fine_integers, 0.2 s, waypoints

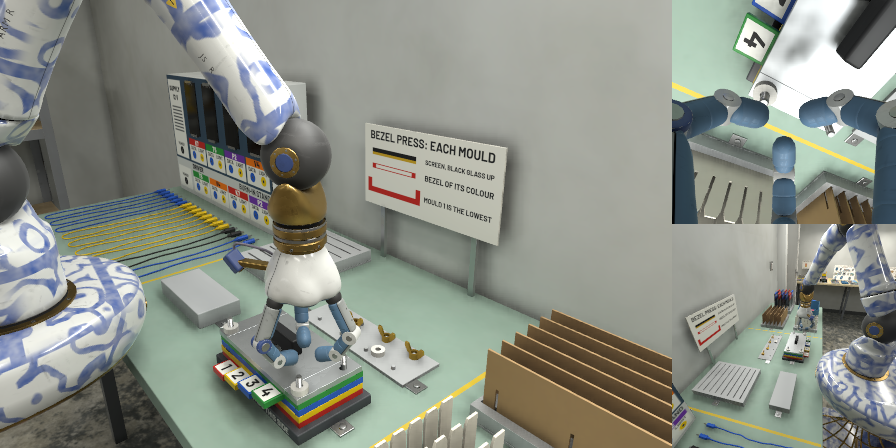R 351 -266 101, 0 1 -100, 100 8 0, 25, tips 0 -21 132, 18 10 132, -18 10 132. Base. Camera 96 -732 473, 51 78 -35, 83 -55 -2
35106,-26595,10065,-21237,-23099,-143,2513,0,-2062,13211,1810,1020,13245,-1755,1018,13216,0,0,0

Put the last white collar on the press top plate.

39360,-25005,10786,-21212,-23068,-143,2560,0,-2034,13217,1812,1000,13240,-1736,1020,13208,-10,-2,0
